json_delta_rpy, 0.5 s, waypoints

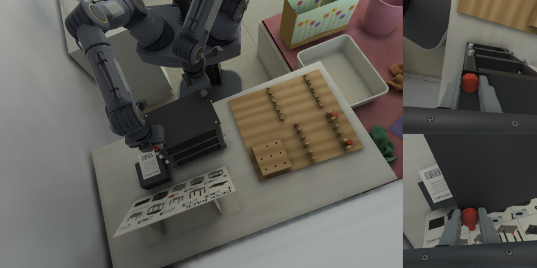R 605 -50 300, 0 0 -100, -14 99 0, 24. L 396 97 301, 0 0 -100, 88 48 0, 25. Base. Camera 853 252 1092, -34 -17 -93, -5 98 -17

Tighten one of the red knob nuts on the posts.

{"right": {"position": {"x": 0.1, "y": 0.5, "z": -0.9}, "rotation": {"roll": 0.0, "pitch": 0.3, "yaw": -69.9}, "grip": 0.16}, "left": {"position": {"x": -0.6, "y": 1.0, "z": -1.7}, "rotation": {"roll": 0.3, "pitch": 0.1, "yaw": -70.2}, "grip": 0.00}}
